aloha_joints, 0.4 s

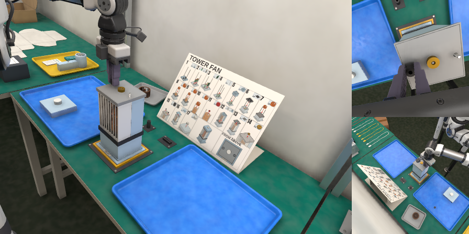R joints -60 98 81 139 78 90 -63, 546 -60 253, 1 -1 -100, -29 -96 0, 15. Torso joints 682. Base. Camera 36 -550 607, 74 38 -56, 53 -84 13
[-1.046, 1.712, 1.406, 2.430, 1.360, 1.563, -1.098, 0.14, 0.682, 0.000, 0.000, 0.000]

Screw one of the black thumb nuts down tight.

[-1.028, 1.628, 1.379, 2.435, 1.398, 1.651, -0.210, 0.00, 0.683, 0.000, 0.000, 0.000]
